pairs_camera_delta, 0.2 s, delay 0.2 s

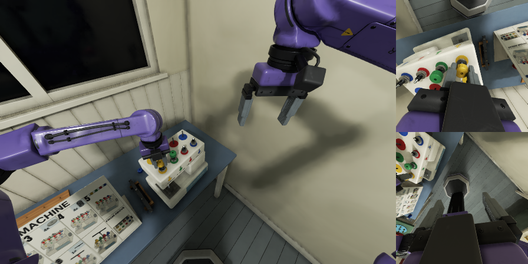R 160 -33 326, 0 73 68, 100 -2 2, 94. L -152 125 535, 0 73 68, -94 24 -25, 28. Base. Camera 1466, 0 -73 -68

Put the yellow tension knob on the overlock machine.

R: position x=+0 y=+0 z=+1 | L: position x=+0 y=-1 z=+1 rotation rx=+0.1 ry=+43.7 rz=+40.8 grip=-28 | base forward=+0 left=+0 turn_left=+0.0
